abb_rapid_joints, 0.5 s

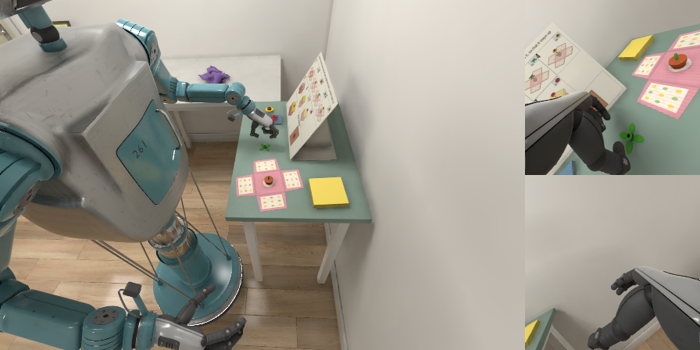R joints -40 14 21 126 71 -23 24, 331 -299 146, 58 70 -42, 77 -64 0, 85, tips 15 -3 124, 21 97 125, 4 97 125. L joints -19 37 9 115 37 -55 1, 362 376 49, 1 0 -100, -99 12 -1, 29, tips 16 -16 107, 16 -77 107, 6 -44 74. Torso joints 386. Base. Camera 456 -419 715, -10 66 -75, 100 8 -6
T_ROB_R: MoveAbsJ [-40.4,14.3,20.6,126.3,70.8,-23.4,24.0], vmax, fine, tool0;
T_ROB_R: g_MoveTo 84.7;
T_ROB_R: Set_thumb [15.1,-3.1,124.3];
T_ROB_R: Set_index [21.1,96.8,125.2];
T_ROB_R: Set_middle [4.2,96.5,125.3];
T_ROB_L: MoveAbsJ [-18.5,36.5,9.3,114.6,37.1,-55.2,0.6], vmax, fine, tool0;
T_ROB_L: g_MoveTo 29.0;
T_ROB_L: Set_thumb [15.8,-16.3,106.8];
T_ROB_L: Set_index [16.0,-77.0,107.4];
T_ROB_L: Set_middle [6.2,-43.6,73.9];
Set_torso [386.1];
Set_base [0.0,0.0,0.0];

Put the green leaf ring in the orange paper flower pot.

T_ROB_R: g_MoveTo 85.0;
T_ROB_R: Set_thumb [15.3,-3.4,124.4];
T_ROB_R: Set_index [21.1,97.1,125.1];
T_ROB_R: Set_middle [4.1,95.9,125.3];
T_ROB_L: MoveAbsJ [-16.3,33.5,4.9,105.8,34.6,-48.7,-2.3], vmax, fine, tool0;
T_ROB_L: g_MoveTo 18.7;
T_ROB_L: Set_thumb [16.6,-22.3,106.4];
T_ROB_L: Set_index [16.7,-68.6,107.5];
T_ROB_L: Set_middle [6.2,-43.6,74.0];
Set_base [0.0,-0.2,0.0];
